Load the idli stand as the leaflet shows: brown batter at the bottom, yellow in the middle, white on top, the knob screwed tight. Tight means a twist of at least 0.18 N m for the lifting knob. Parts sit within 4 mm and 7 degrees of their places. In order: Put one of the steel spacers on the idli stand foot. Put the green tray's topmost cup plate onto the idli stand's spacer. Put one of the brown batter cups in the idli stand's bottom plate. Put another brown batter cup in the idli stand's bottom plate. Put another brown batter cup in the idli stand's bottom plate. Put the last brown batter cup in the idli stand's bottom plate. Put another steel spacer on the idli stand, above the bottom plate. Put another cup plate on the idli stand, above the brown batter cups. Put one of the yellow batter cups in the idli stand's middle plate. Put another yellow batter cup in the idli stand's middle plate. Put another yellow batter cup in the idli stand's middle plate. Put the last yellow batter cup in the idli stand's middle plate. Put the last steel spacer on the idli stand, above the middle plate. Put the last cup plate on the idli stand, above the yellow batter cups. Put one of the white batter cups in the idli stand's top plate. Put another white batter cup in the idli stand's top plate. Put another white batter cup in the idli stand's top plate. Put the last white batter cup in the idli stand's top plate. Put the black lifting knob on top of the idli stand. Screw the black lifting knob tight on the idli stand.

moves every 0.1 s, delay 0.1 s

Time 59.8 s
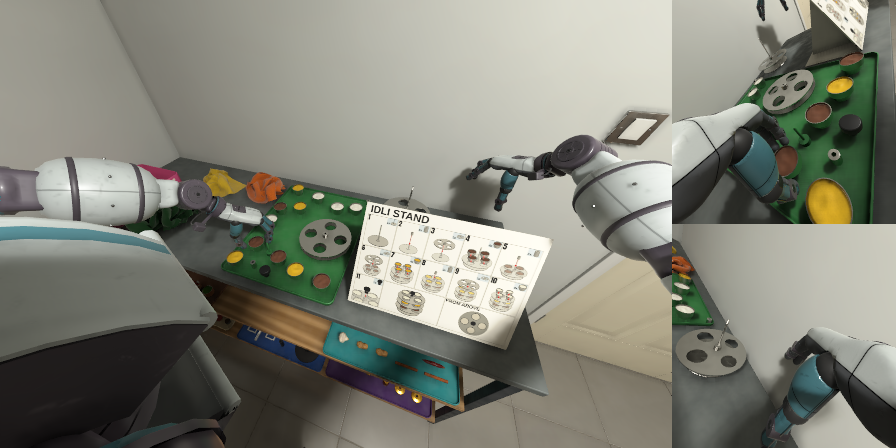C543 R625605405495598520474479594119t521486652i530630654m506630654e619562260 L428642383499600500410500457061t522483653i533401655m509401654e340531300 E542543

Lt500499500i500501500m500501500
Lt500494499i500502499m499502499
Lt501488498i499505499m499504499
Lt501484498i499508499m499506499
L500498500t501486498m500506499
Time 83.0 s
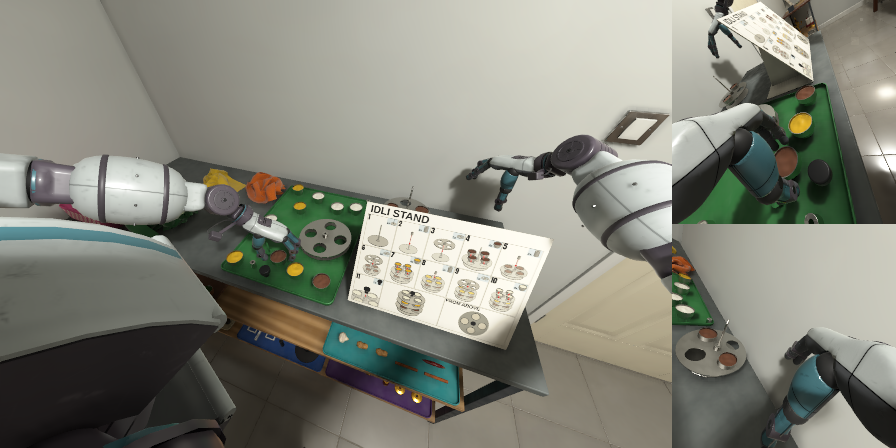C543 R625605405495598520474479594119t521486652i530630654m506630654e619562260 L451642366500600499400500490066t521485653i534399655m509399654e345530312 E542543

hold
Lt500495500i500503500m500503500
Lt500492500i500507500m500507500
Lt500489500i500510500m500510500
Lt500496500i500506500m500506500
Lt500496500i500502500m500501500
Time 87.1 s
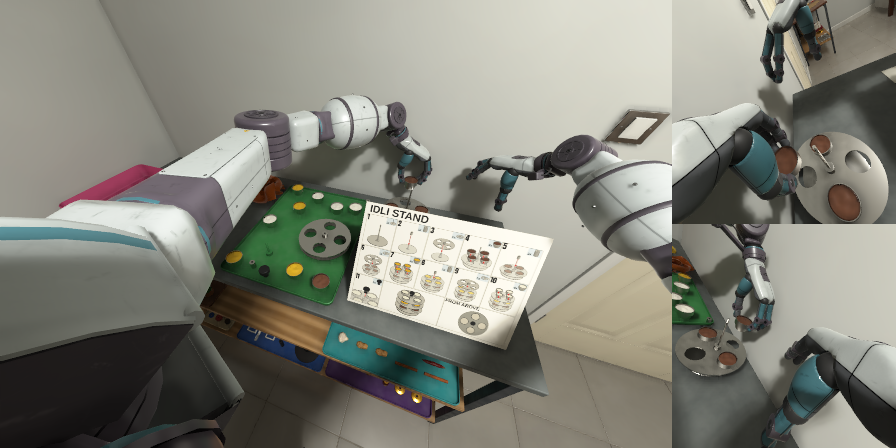C543 R625605405495598520474479594119t521486652i530630654m506630654e618562260 L573618439499600499400499499046t521475653i533407655m509409654e459548375 E542543

L498532500m500507499
L500524500
L501516500
L500508500501500500500
hold
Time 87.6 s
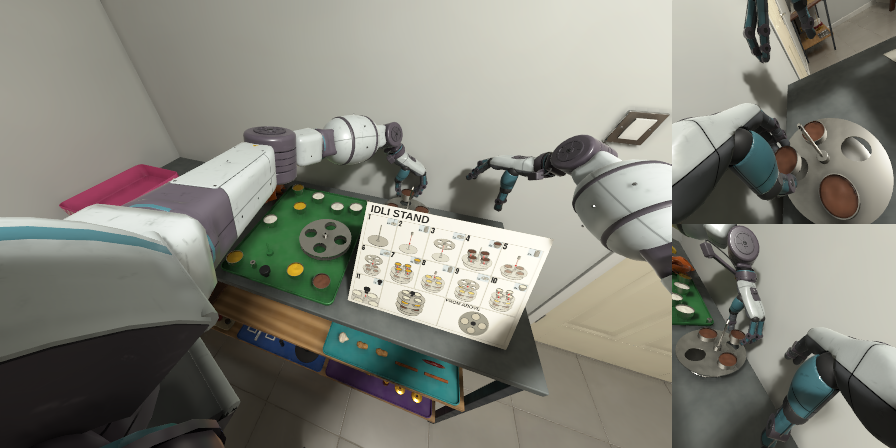C543 R625605405495598520474479594119t521486652i530630654m506630654e619562260 L573631439500600500400500499046t521475653i533407655m509408654e461556373 E542543

hold
hold
hold
hold
L501505497
L501510495
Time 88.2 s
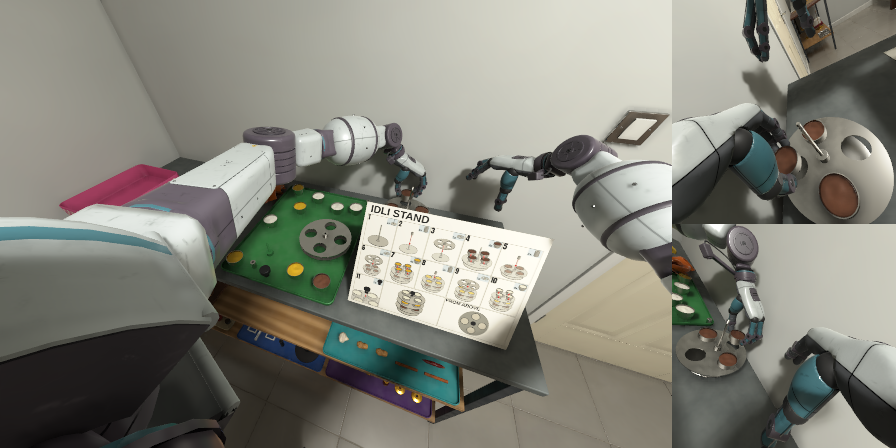C543 R625605405495598520474479594119t521486652i530630654m506630654e619562260 L573631440500600500400500499046t521475653i533407655m509408654e461556373 E542543

L501515496
L500515498e503505499
L500515500e504504499
L500513500499500500500
L500510501497500501500
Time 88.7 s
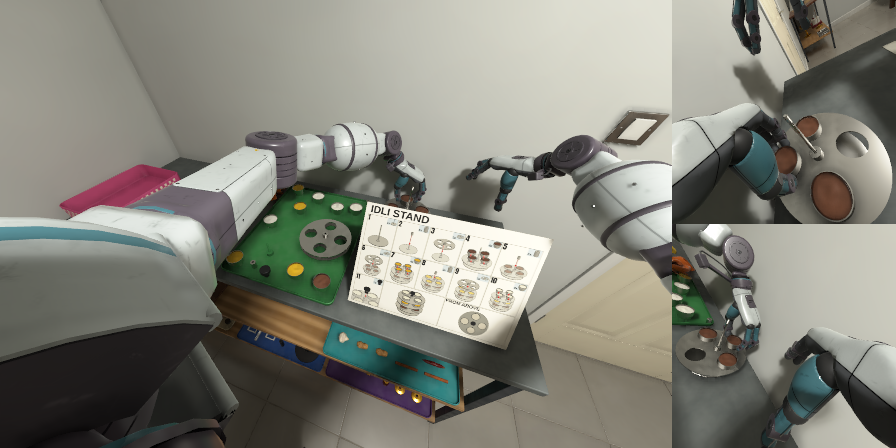C543 R625605405495598520474479594119t521486652i530630654m506630654e619562260 L573637438500600500400500499046t521475653i533407655m509408654e462559373 E542543

L500505502496500501500
L501502501495500501500
L500503501496500500500
L500503500
hold
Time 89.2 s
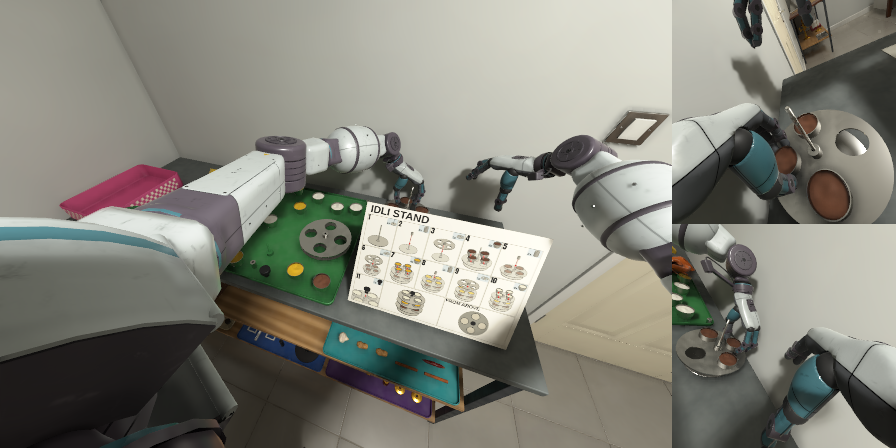C543 R625605405495598520474479594119t521486652i530630654m506630654e619562260 L573640439499600494400499499046t521475653i533408655m509408654e467561372 E542543

hold
Lt501491499i500505499m500504499
Lt501500500i500501500m500501500
Lt500501500i500499500m500499500
hold
Lt500501500i500498500m500499500
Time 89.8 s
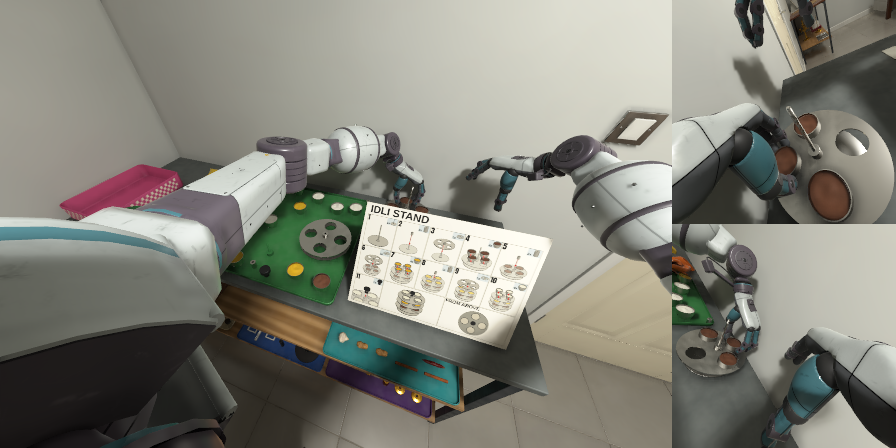C543 R625605405495598520474479594119t521486652i530630654m506630654e619562260 L573640439499600493400499499049t521476653i534407655m509407655e467561372 E542543

Li500498500m500499500
Lt500506500i500494500m500495500
Lt501511500i500490500m500490500
Lt501512500i500490500m500492500
Lt501510500i500492500m500497500
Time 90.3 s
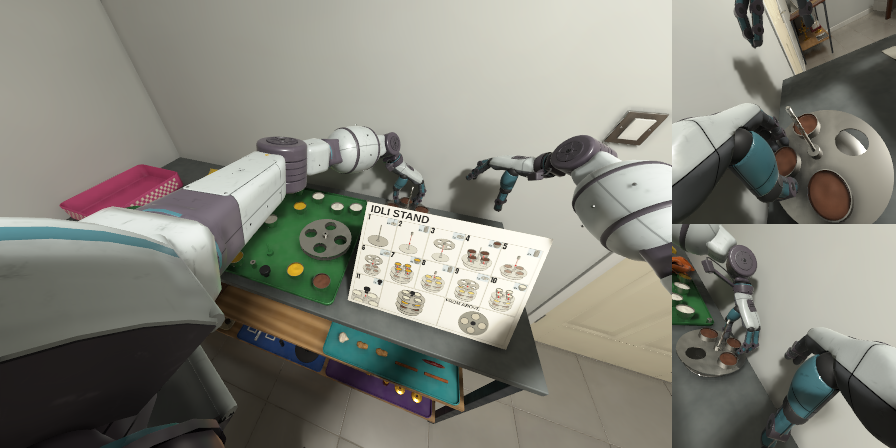C543 R625605405495598520474479594119t521486652i530630654m506630654e619562260 L574640439499600493400499499062t521482653i534399655m509400655e467561372 E542543

Lt500507500
Lt500504500
L500502500t500501500
L500500500t500497500i500504500
L500490500t500496500
L500474500i500504500
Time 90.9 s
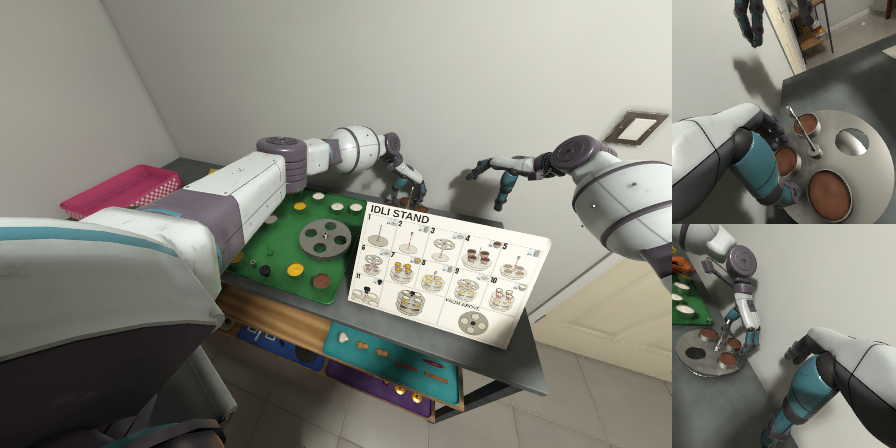C543 R625605405495598520474479594119t521486652i530630654m506630654e619562260 L574640439499600493400499499072t522489653i534394655m509398655e467561372 E542543

L500456500t500494500i500501500m500503499
L499446499t500490500i500503500m500505499e489471506
L493444497500501501500t499500500i500501500m500499500e485469506
L486445494499503500500t500503500e477472505
L473456489499505500500e464480504
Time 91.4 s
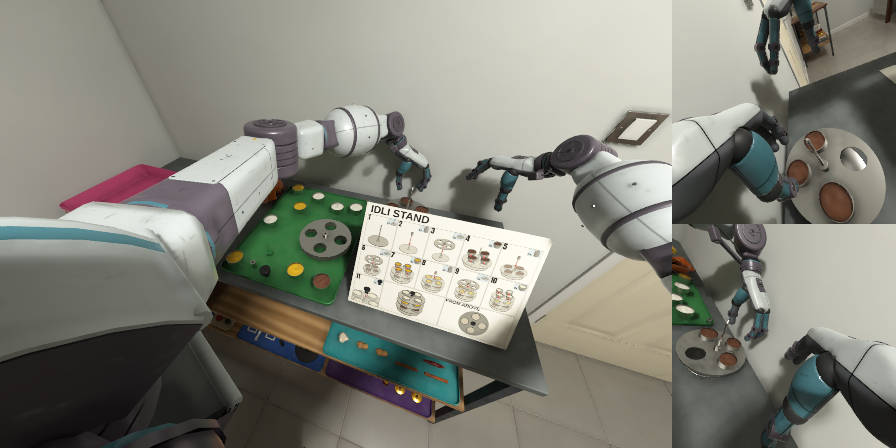C543 R625605405495598520474479594119t521486652i530630654m506630654e619562260 L573620438499600494400499500059t522480653i534399655m509402654e462551374 E542543

L460470484500508500500m500499500e453487502
L450486480500510500500t500501500e446494499
L446499478500511500500e445500496
L445509477499512500500e449505494
L446512477499513500500e451506491
